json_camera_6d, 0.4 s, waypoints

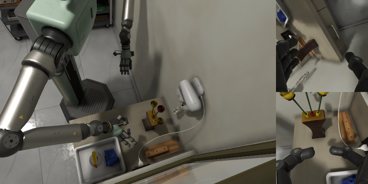R -52 196 1033, 64 10 76, 25 91 -34, 26, tips 0 -22 129, 23 100 131, 0 21 130, -23 103 129. L -73 -159 1294, 6 92 39, 30 -39 87, 94, tips 0 57 145, 23 -55 147, 0 -55 147, -23 -55 146. Base. Camera 2064, 14 -40 -91
{"right": {"position": [-0.052, 0.196, 1.033], "rotation": [0.727, -0.409, -0.552, 0.254, 0.907, -0.337], "gripper": 0.026, "thumb": [0.000, -0.022, 0.129], "index": [0.023, 0.100, 0.131], "middle": [0.000, 0.021, 0.130], "ring": [-0.023, 0.103, 0.129]}, "left": {"position": [-0.073, -0.159, 1.294], "rotation": [-0.952, -0.063, 0.298, 0.299, -0.386, 0.873], "gripper": 0.094, "thumb": [0.000, 0.057, 0.145], "index": [0.023, -0.055, 0.147], "middle": [0.000, -0.055, 0.147], "ring": [-0.023, -0.055, 0.146]}, "base": [0.000, 0.000, 0.000]}

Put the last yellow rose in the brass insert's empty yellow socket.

{"right": {"position": [-0.061, 0.197, 1.029], "rotation": [0.732, -0.401, -0.551, 0.228, 0.906, -0.357], "gripper": 0.026, "thumb": [0.000, -0.022, 0.128], "index": [0.023, 0.103, 0.129], "middle": [0.000, 0.021, 0.130], "ring": [-0.023, 0.102, 0.129]}, "left": {"position": [-0.073, -0.159, 1.294], "rotation": [-0.953, -0.062, 0.298, 0.298, -0.385, 0.873], "gripper": 0.095, "thumb": [0.000, 0.057, 0.145], "index": [0.023, -0.055, 0.147], "middle": [0.000, -0.056, 0.147], "ring": [-0.023, -0.055, 0.146]}, "base": [0.000, 0.000, 0.000]}
